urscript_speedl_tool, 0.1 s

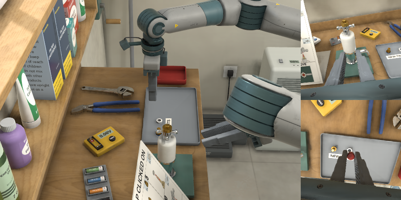R 0 814 1045, 0 100 -1, 7 1 100, 19. L 147 777 802, -90 43 5, 5 0 100, 26. Base. Camera 1775, -1 62 78, 100 1 0

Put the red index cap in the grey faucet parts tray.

speedl(in_tool([0.024, 0.098, 0.177, -0.02, -0.02, 0.03]), a=5) # right
rq_move(254) # right
speedl(in_tool([0.000, 0.000, 0.000, 0.00, 0.00, 0.00]), a=5) # left
rq_move(204) # left
set_base([0.000, 0.000, 0.00])
